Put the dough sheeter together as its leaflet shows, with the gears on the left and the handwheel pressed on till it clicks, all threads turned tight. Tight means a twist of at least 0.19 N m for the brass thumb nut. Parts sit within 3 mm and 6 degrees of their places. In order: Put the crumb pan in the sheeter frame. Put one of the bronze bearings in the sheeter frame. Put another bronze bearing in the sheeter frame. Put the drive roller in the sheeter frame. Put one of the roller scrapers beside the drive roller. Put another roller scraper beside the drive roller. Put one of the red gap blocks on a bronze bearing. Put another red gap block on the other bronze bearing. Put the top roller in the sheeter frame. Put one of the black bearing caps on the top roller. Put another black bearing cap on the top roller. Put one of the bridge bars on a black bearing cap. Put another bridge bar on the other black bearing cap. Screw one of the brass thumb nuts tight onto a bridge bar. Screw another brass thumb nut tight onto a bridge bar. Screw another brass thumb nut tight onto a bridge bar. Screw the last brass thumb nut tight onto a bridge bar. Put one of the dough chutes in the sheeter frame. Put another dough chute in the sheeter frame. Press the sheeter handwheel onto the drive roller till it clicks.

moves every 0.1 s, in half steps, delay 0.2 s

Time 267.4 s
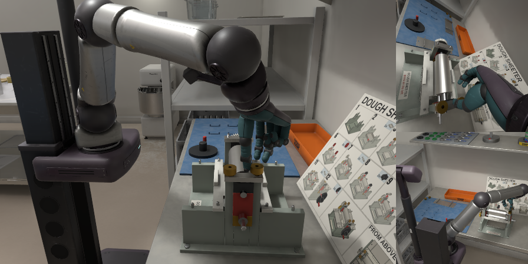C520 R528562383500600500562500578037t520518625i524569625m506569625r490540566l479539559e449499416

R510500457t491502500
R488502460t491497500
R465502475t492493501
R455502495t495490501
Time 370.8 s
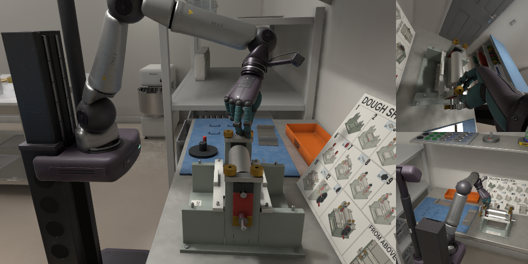C520 R528563425499600501443500418009t508534623i523561625m505555623r490543556l478541551e458487445

hold
hold
R499500498500500500500
hold
hold
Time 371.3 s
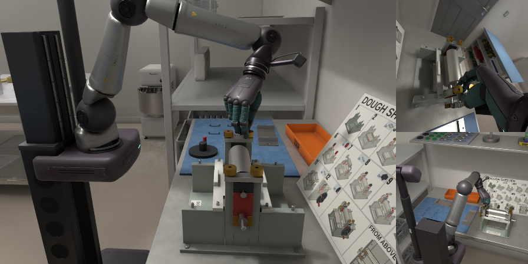C520 R528563425499600501438500421007t509536622i523562625m506553622r490543556l478541551e459488445

Rt518524489i497479491m500499500
hold
R499500498500500500500i497478491m500501501
hold
Rt518523490i496479491m500496498
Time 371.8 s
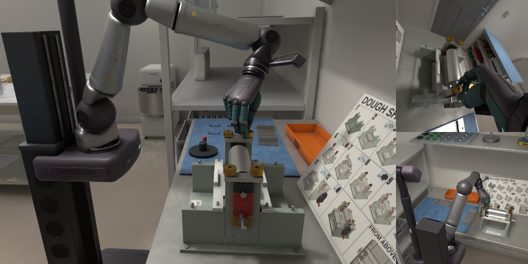C520 R528564426499600500439500421006t511536622i524562625m506552622r490543556l478541551e459487446

hold
hold
R499500498t516522490i499480492
hold
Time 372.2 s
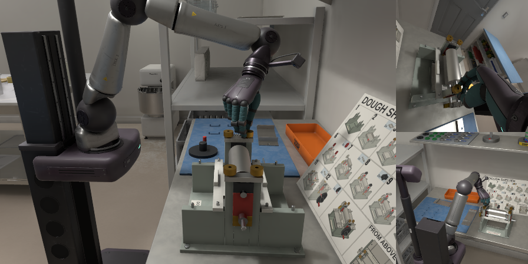C520 R527564426498600501439499421003t515537623i520561625m506548620r490543556l478541551e459487446

hold
Rt510520491i497481492
hold
R508498491t508516493i498485494
